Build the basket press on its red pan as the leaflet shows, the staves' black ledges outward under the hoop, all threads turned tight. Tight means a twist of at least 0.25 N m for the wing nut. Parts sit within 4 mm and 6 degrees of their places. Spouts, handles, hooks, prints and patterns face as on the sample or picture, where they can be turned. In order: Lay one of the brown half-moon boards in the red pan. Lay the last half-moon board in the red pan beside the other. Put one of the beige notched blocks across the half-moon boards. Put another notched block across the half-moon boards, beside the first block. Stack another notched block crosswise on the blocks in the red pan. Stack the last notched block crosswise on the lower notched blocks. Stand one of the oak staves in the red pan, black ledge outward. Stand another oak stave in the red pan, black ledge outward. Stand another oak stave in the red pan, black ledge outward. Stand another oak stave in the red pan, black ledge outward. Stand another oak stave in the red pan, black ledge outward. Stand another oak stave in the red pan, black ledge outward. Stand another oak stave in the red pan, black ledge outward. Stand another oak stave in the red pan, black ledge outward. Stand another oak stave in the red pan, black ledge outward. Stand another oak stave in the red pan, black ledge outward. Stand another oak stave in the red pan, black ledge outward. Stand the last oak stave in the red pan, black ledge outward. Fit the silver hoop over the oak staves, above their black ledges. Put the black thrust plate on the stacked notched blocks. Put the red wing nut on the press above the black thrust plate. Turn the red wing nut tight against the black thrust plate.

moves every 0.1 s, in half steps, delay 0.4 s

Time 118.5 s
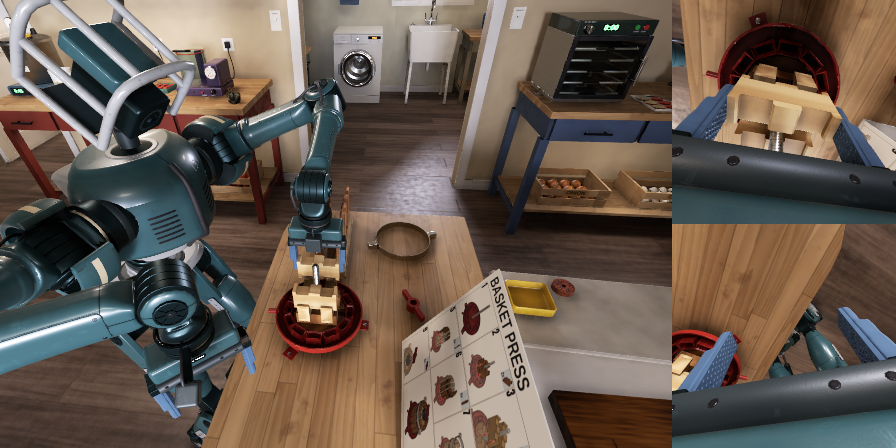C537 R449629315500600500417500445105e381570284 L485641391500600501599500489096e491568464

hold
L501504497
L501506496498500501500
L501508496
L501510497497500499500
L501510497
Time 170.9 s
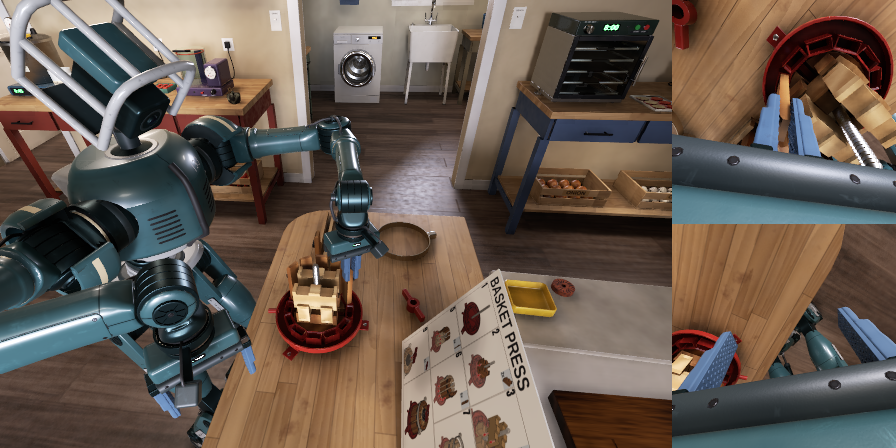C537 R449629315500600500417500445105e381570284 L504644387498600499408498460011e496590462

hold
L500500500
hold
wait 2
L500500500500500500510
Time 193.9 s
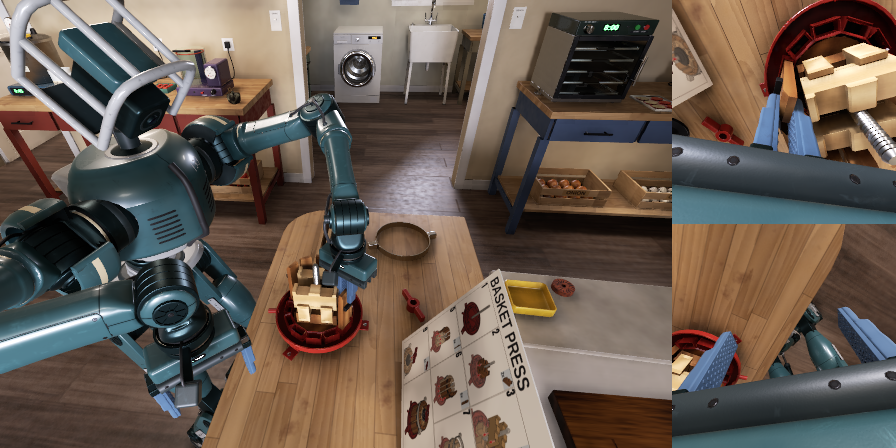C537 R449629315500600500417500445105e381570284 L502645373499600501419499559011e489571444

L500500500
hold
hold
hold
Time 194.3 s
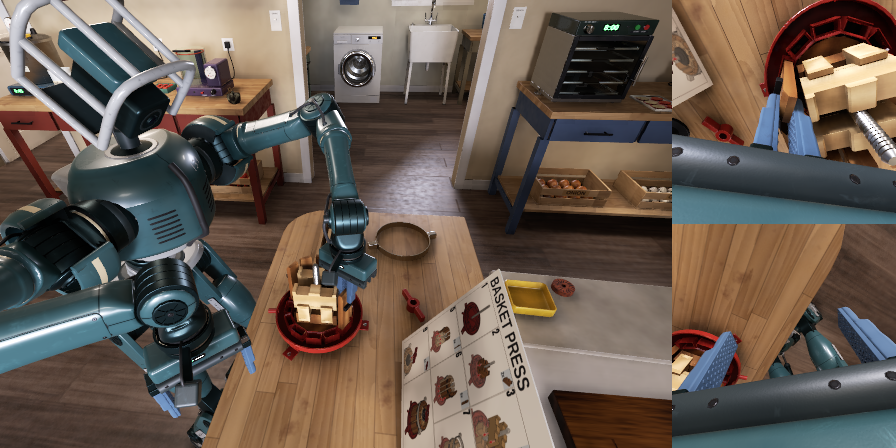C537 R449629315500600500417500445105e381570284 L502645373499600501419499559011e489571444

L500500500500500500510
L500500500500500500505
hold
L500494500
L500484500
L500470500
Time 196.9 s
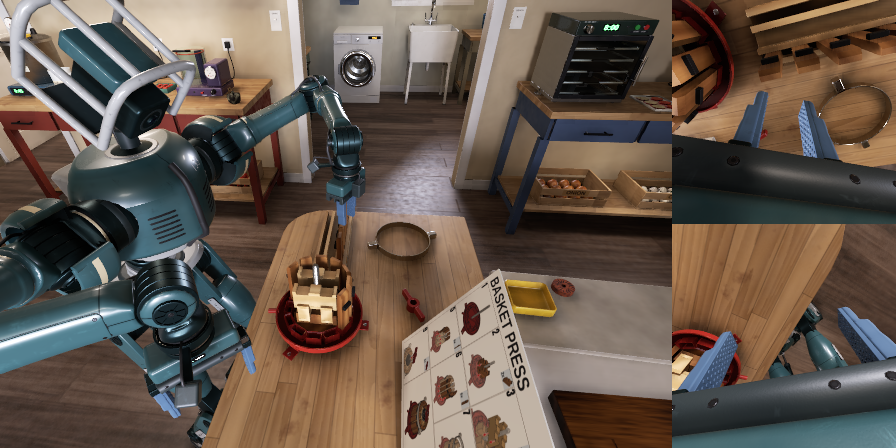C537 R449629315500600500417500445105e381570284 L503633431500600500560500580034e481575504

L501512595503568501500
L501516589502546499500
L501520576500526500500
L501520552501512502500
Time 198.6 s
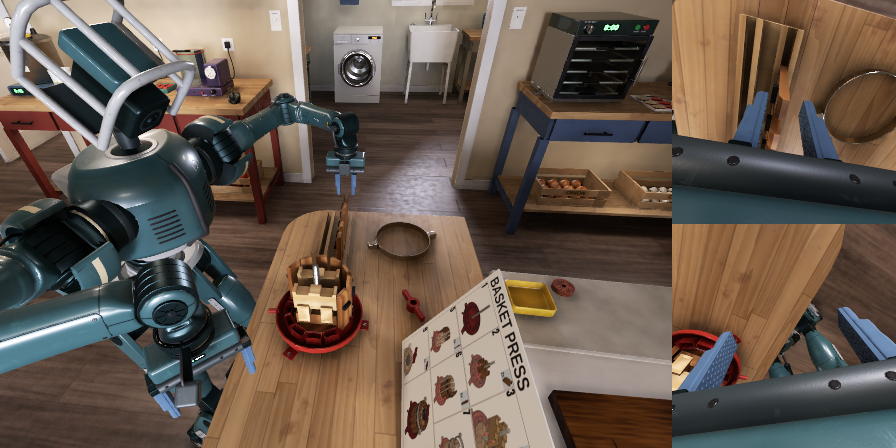C537 R449629315500600500417500445105e381570284 L503643475501600500599499488034e454596532

hold
hold
L500498500499500498466
hold
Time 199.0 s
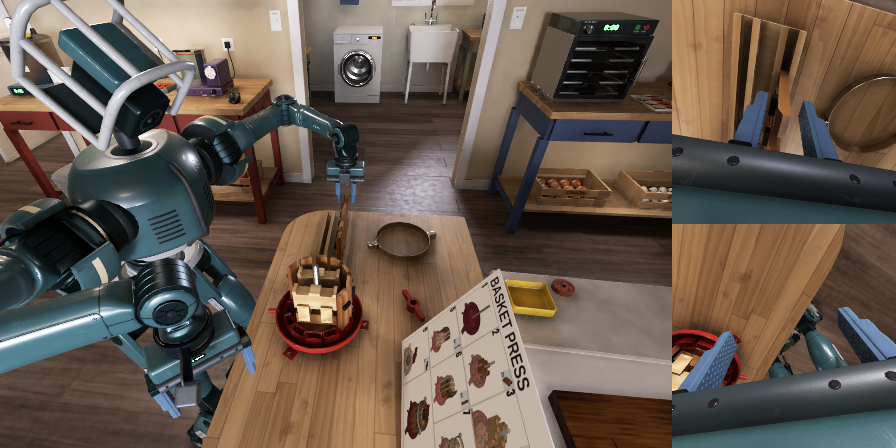C537 R449629315500600500417500445105e381570284 L503650475501600500599499488034e454597532

hold
hold
hold
hold
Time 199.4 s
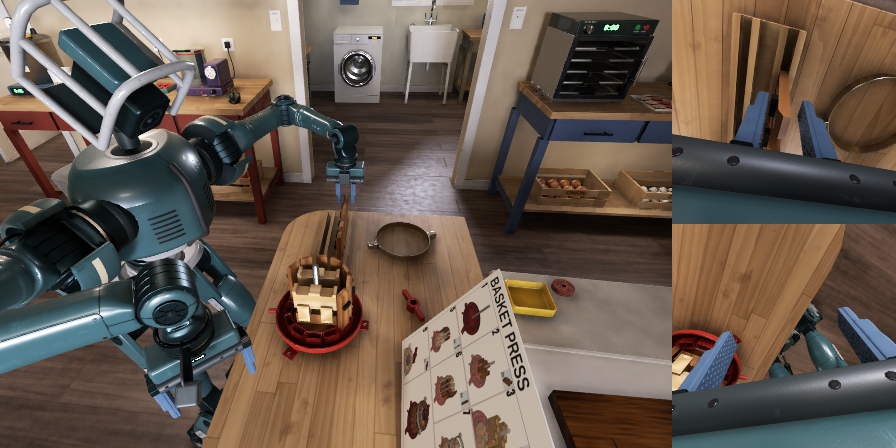C537 R449629315500600500417500445105e381570284 L503651475502600499599498488028e453597532

hold
hold
hold
L502490499
L502478499
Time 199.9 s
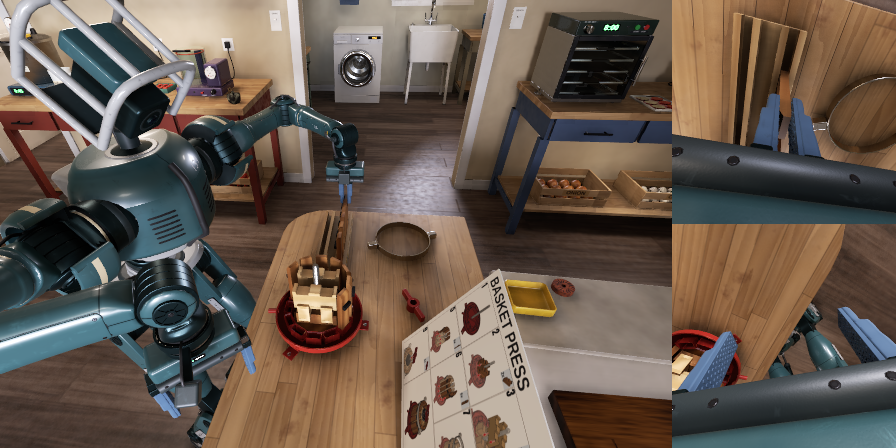C537 R449629315500600500417500445105e381570284 L503650475501600499599499488011e453597532

L498468501
L492466503
L477470508500498500500
L459476510501496502500
L441466506500492500500
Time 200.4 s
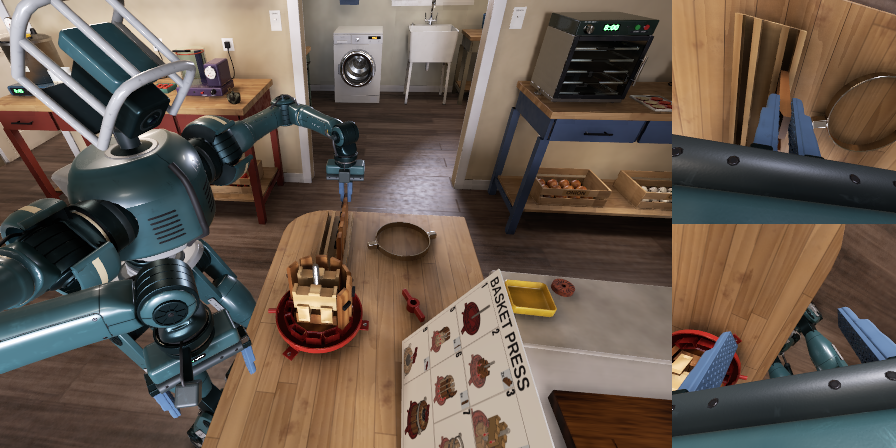C537 R449629315500600500417500445105e381570284 L503647475501600499599499488011e453596532

Re500500500 L427454496500486500500e472520512
L428444470501478502500
L438438443501468502500
L457438418501458502500
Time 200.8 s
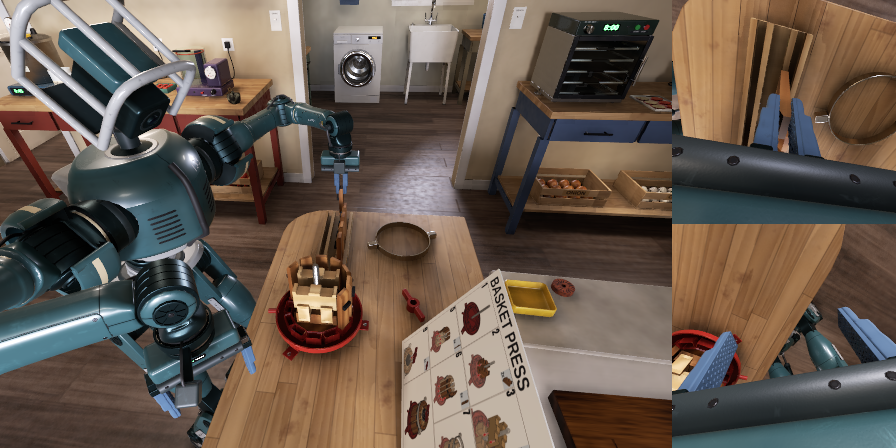C537 R449629315500600500417500445105e381570284 L498642477501600499599499490011e450598534

L473438397500450500500
L488444386500448500500e592400428
L497448380498446501500e582396413
L507452379498444501500e570402402
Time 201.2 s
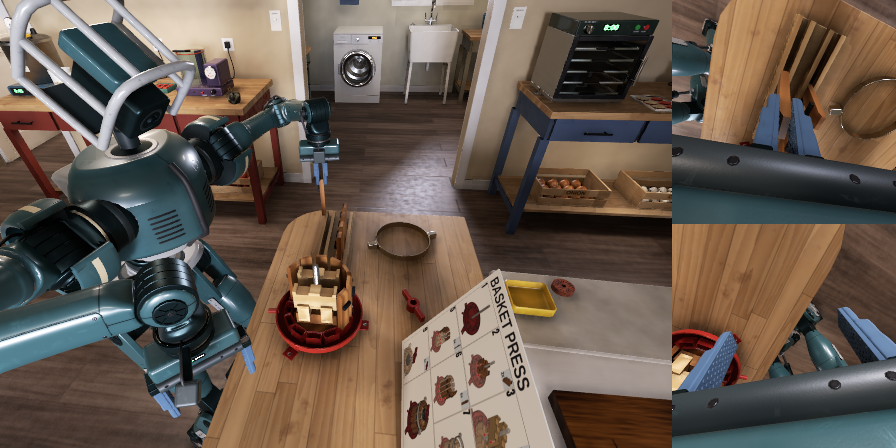C537 R449629315500600500417500445105e381570284 L483630470502600500600498507011e449597534

L513456379498444501500
L517460378498444501500
L521462376498444501500
L524464378498444501500
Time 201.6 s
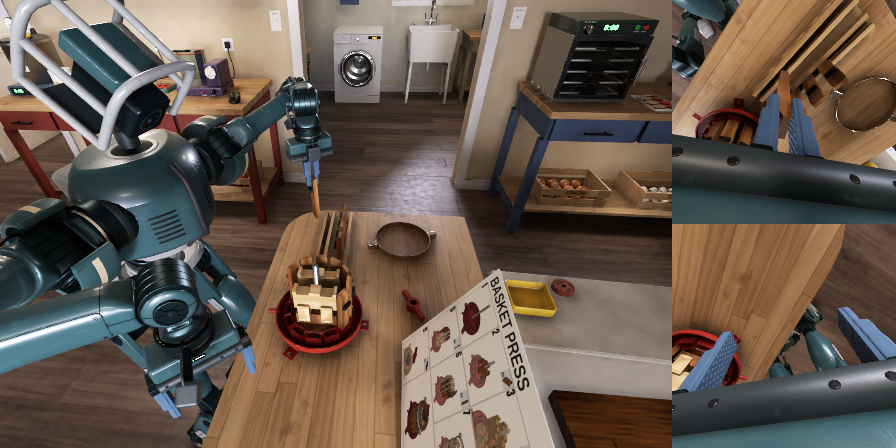C537 R449629315500600500417500445105e381570284 L480617447501600501590498544011e468578520

L525466377497444499500e513444379
L525470375499444498500
L524474373500444500500
L525486375498446501500
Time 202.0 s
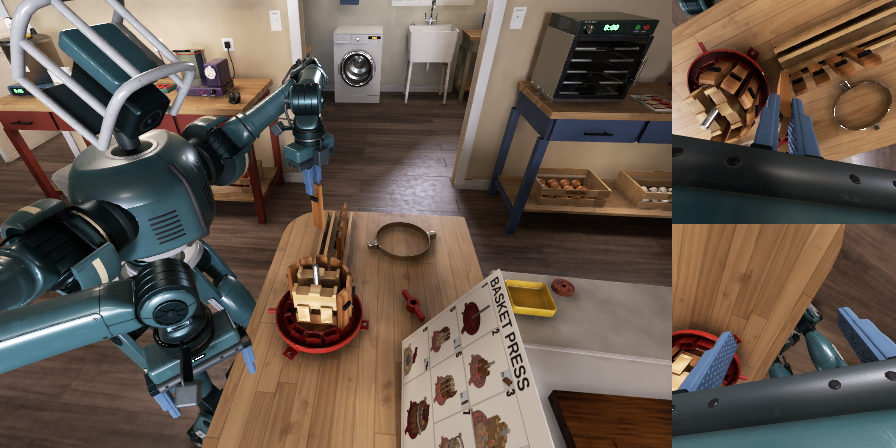C537 R449629315500600500417500445105e381570284 L483608421500600501564499577011e479561495

L525494375497446499500
L523510376499446498500
L519530383499446498500
L514554406499454498500
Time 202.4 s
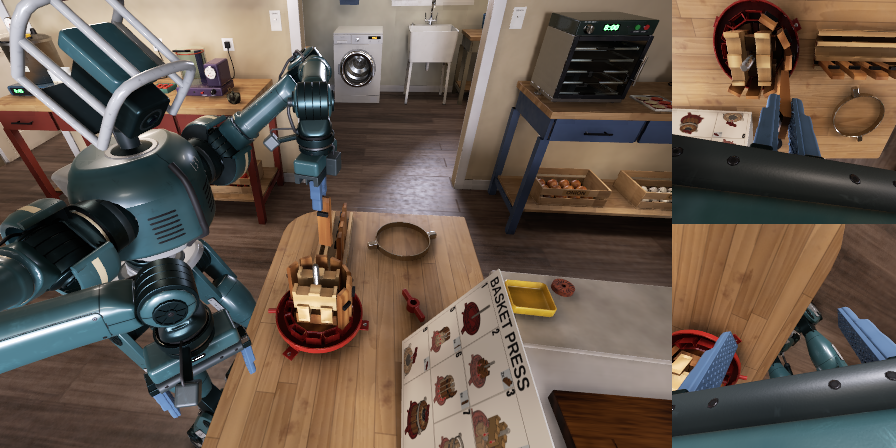C537 R449629315500600500417500445105e381570284 L488601394499600502527499596011e481551468

L506574432497462499500
L500596462497470499500
L494610487499476498500e512528485
L489602506500484500500
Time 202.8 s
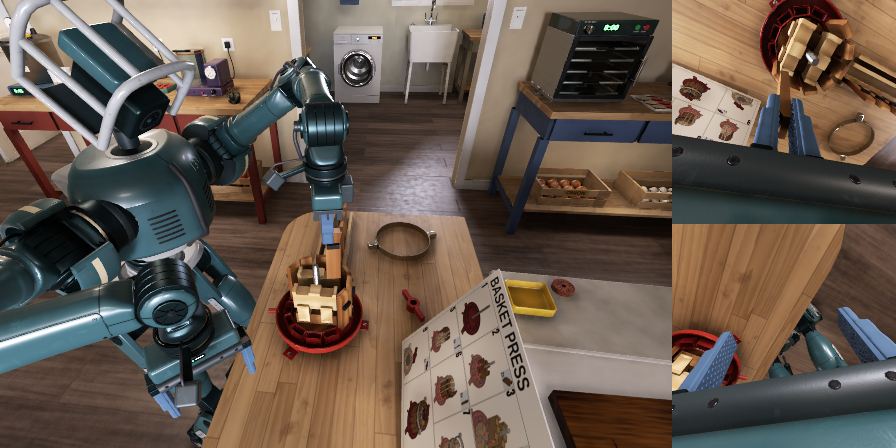C537 R449629315500600500417500445105e381570284 L493603368499600501486499599011e478552442

L490582514500492500500
L494556515
L495534510
L498514505
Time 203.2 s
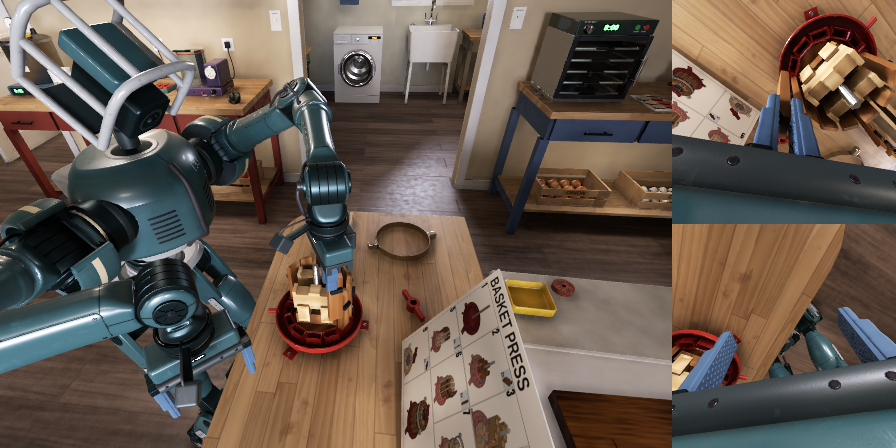C537 R449629315500600500417500445105e381570284 L493623359500600500463500593011e479560432

hold
hold
hold
L499502503
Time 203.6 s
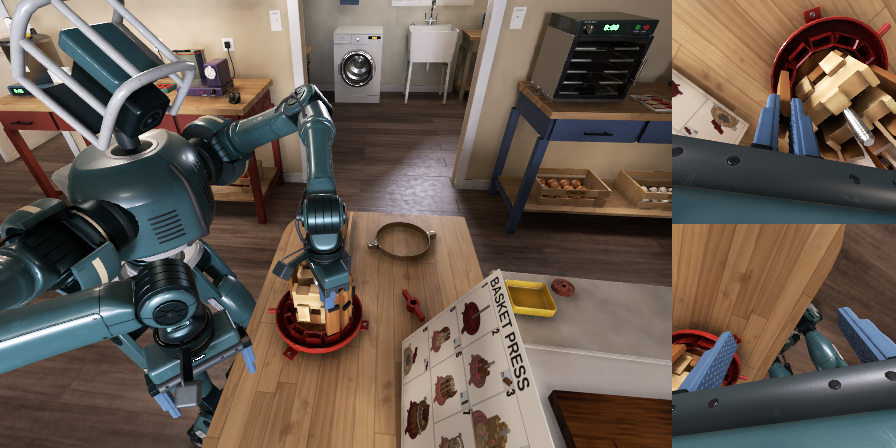C537 R449629315500600500417500445105e381570284 L491636362500600500460500592011e482563434

L498504505497498499500
L498506505
L498506505
L496506506
L496504506
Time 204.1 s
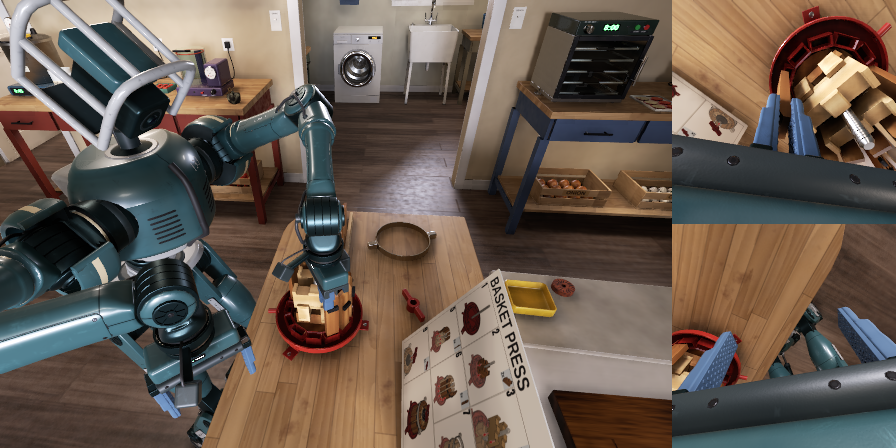C537 R449629315500600500417500445105e381570284 L491637362500600500460500591011e482563434

L498504505499500498500
L498506505
L499508503
L501508502
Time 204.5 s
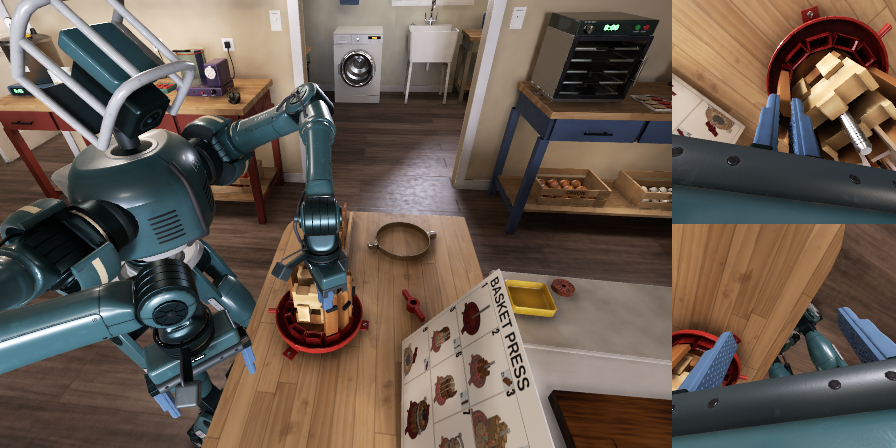C537 R449629315500600500417500445105e381570284 L490638364500600499459501591011e483563436

L500510500
L500510500
L500510500
L500510500
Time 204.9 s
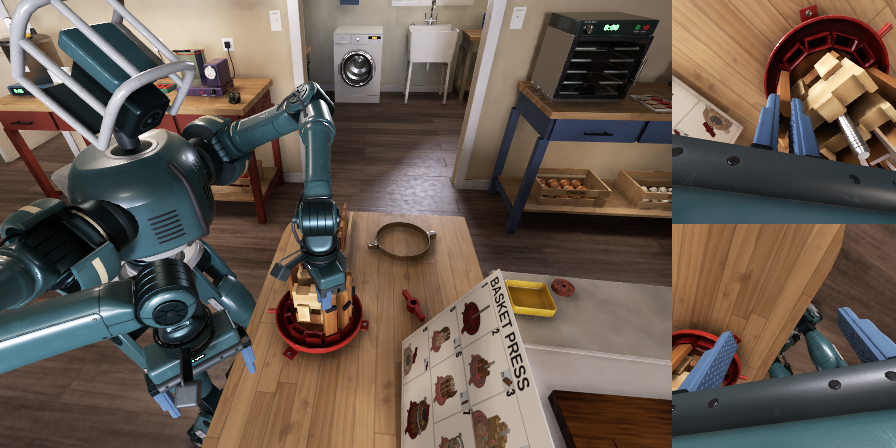C537 R449629315500600500417500445105e381570284 L490640364501600499459501591011e483562436

L500510500
L500510500
L500510500
L498510501
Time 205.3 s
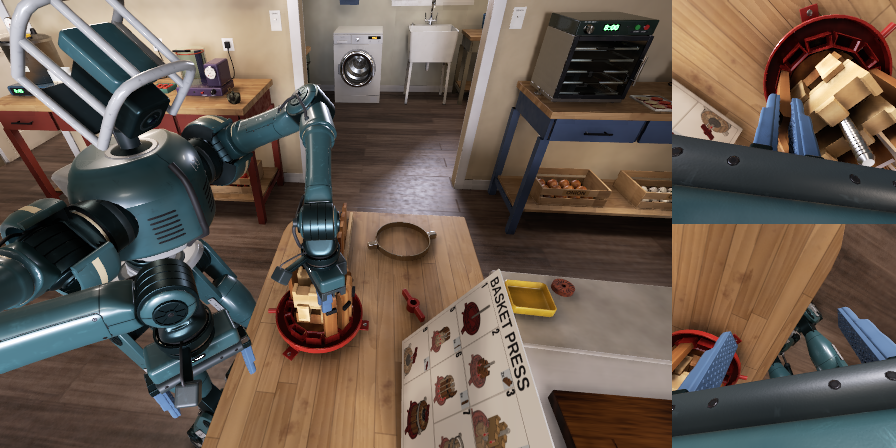C537 R449629315500600500417500445105e381570284 L490642364501600499459501591011e483563436

L498510501
L500510500
hold
hold
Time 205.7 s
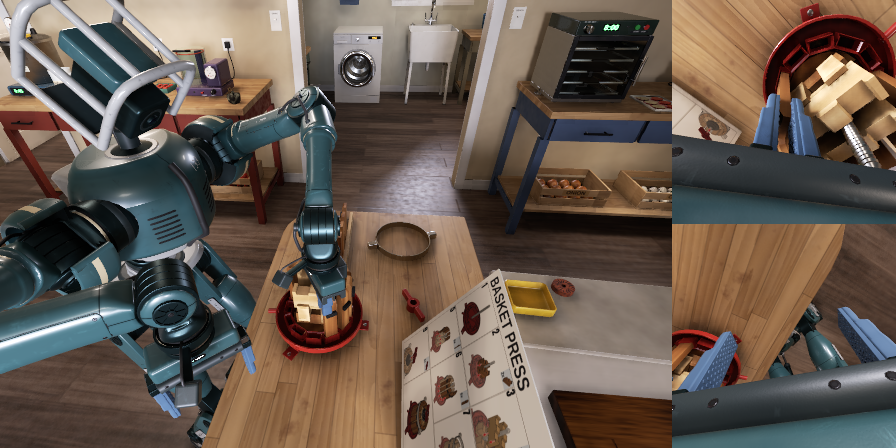C537 R449629315500600500417500445105e381570284 L490644364501600499459501591011e484564436

L500500500
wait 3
L500500500500500500510
L500500500500500500505
hold
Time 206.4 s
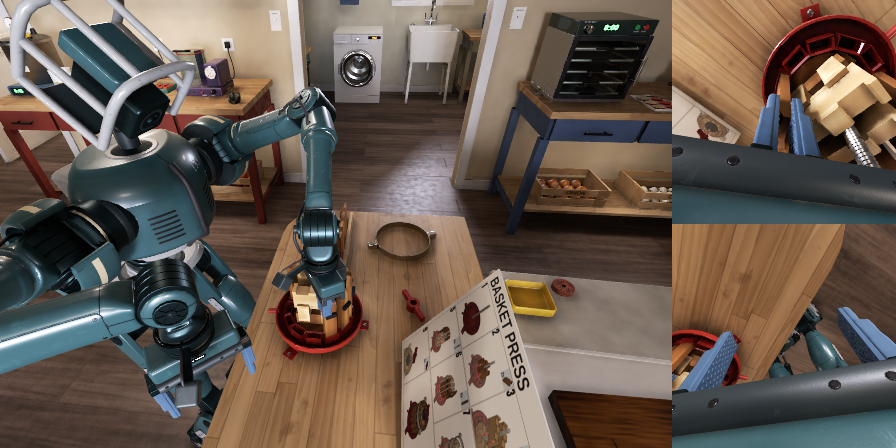C537 R449629315500600500417500445105e381570284 L490645364501600499459501591011e484565436

L500492500
L500480500
L502464499
L501450502
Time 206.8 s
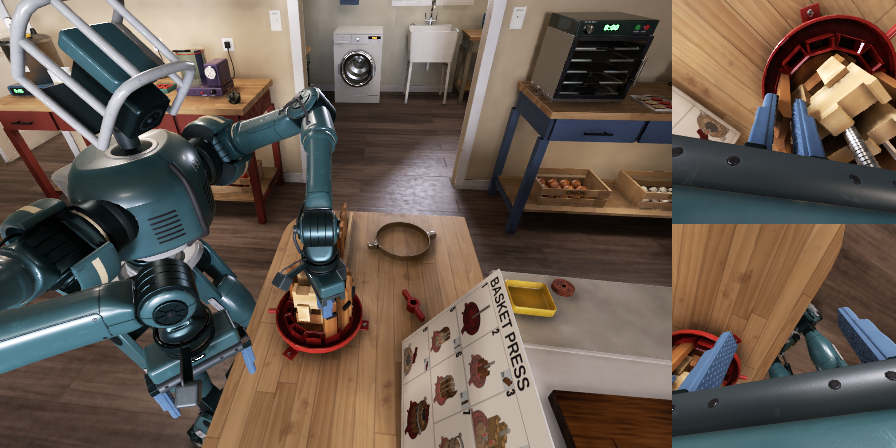C537 R449629315500600500417500445105e381570284 L490645364501600499459501591016e484565436

L501450510500504500500
L503454520500508500518
L505458540500516500500
L508462561500528500500
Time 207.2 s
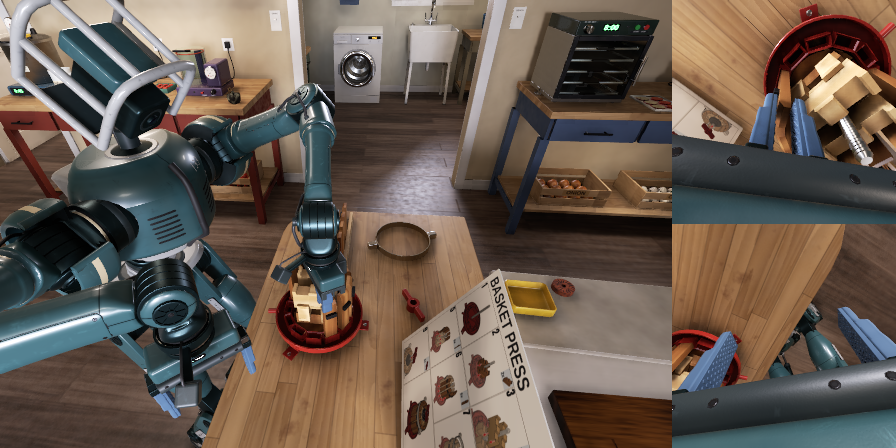C537 R449629315500600500417500445105e381570284 L490640364501600499459501591016e483563436

L511468583500546500500
L512476597501564502500
L513484612501578502500
L516490619500586500500
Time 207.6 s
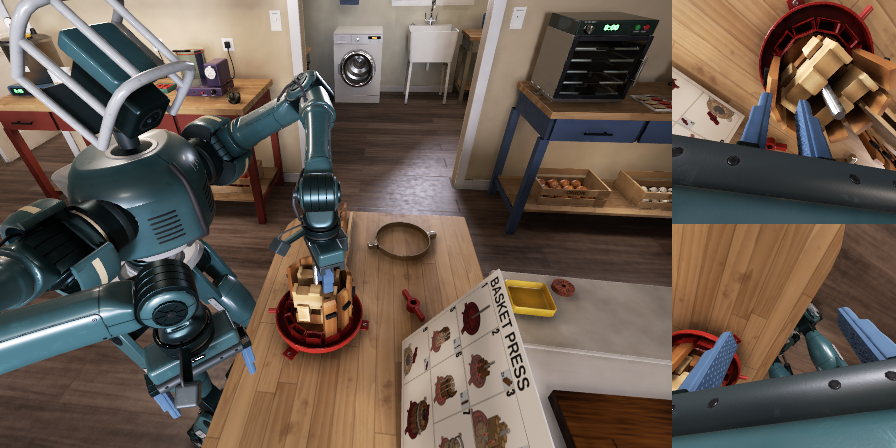C537 R449629315500600500417500445105e381570284 L491629371501600499468502595030e483558443

L516496626500590500500e496526624
L516500626503590501500e486530619
L516504628503590501500e477540618
L516508626502592499500
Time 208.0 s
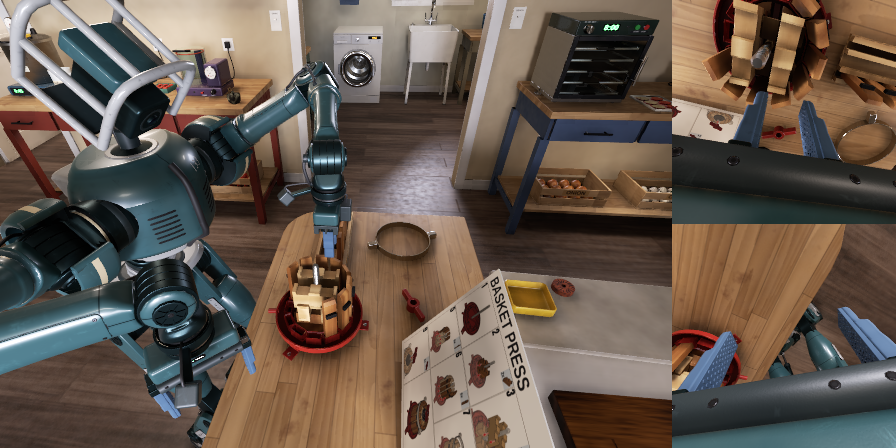C537 R449629315500600500417500445105e381570284 L493625394500600498519502598034e486558465

L516512626502590499500
L517516623502588499500
L515526618503580501500
L514534609503566501500
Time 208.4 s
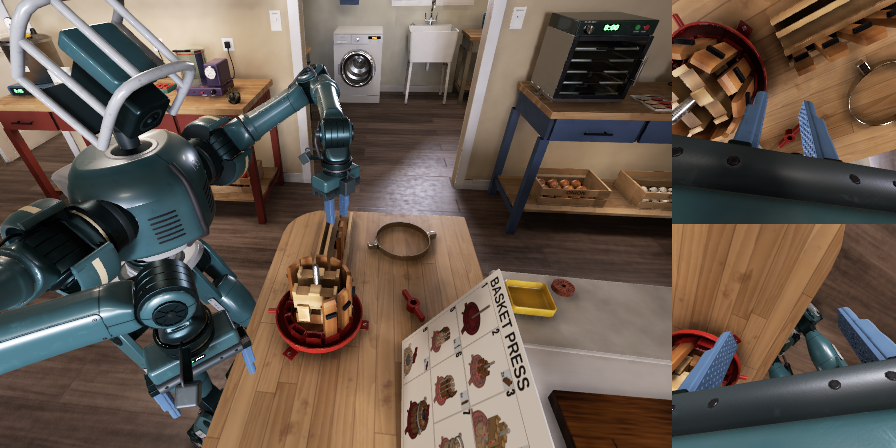C537 R449629315500600500417500445105e381570284 L497625422499600499577501564034e483565493

L512544591502546499500
L509552569502526499500
L505546540503512501500
L502534518
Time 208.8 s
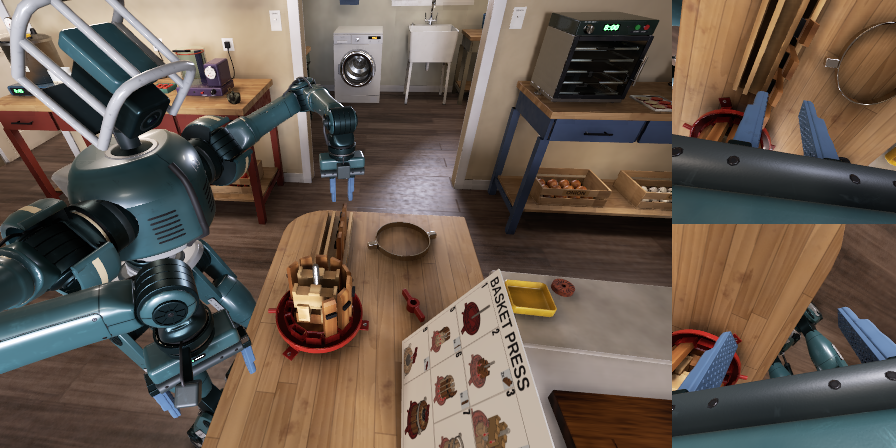C537 R449629315500600500417500445105e381570284 L500629448499600499600501506034e473579515

L502520506
hold
hold
hold
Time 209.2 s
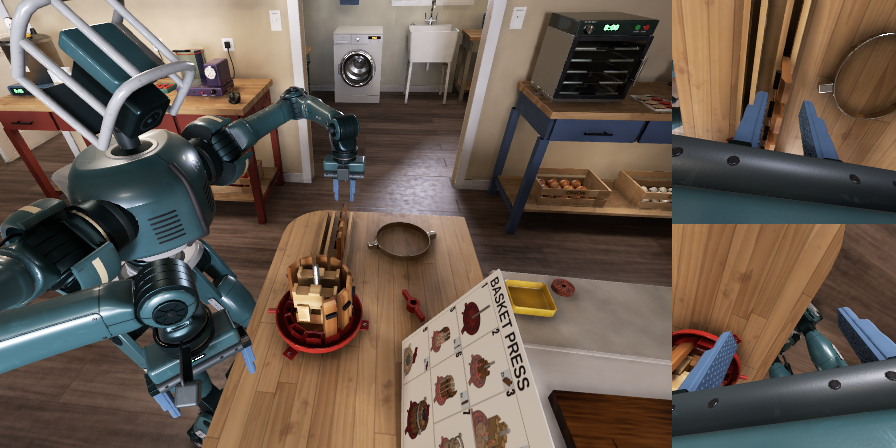C537 R449629315500600500417500445105e381570284 L502639461499600500599501488034e464589525

L497508499497498499500
L497518499
L498532501499500498500
L500540500e497502503
L500534500e499502503
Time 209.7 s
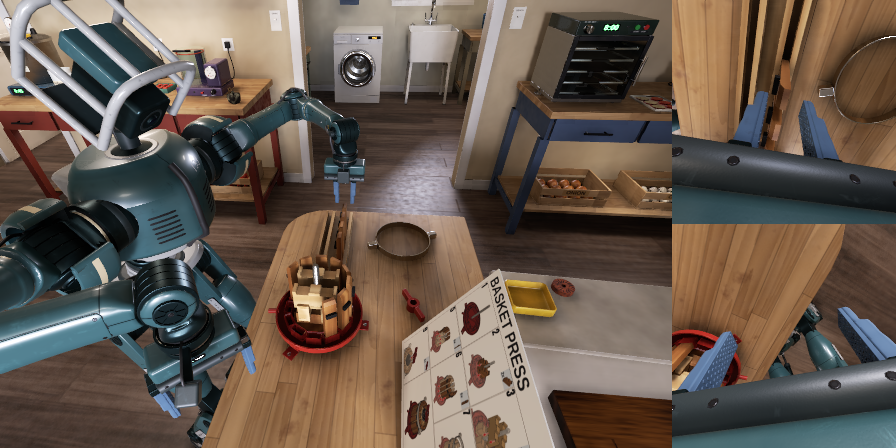C537 R449629315500600500417500445105e381570284 L502641461500600500599500488034e464589526

L500522500
hold
L500504500
hold
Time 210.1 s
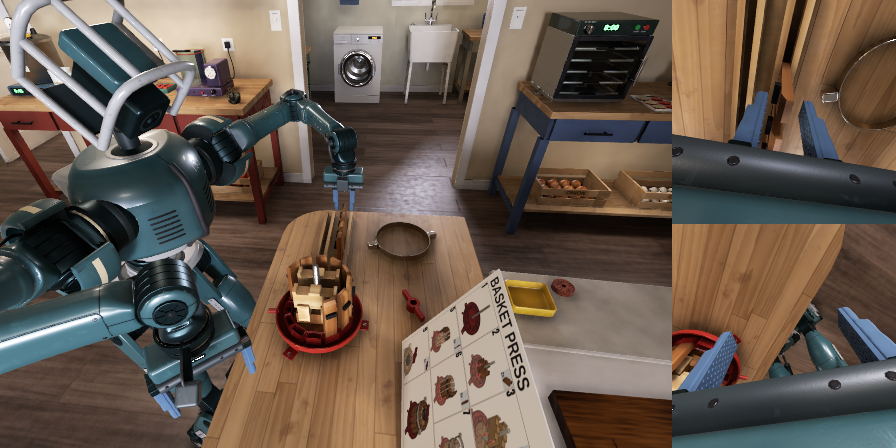C537 R449629315500600500417500445105e381570284 L502648461501600499599499489034e463591526

L500500500500500500466
hold
hold
hold
hold
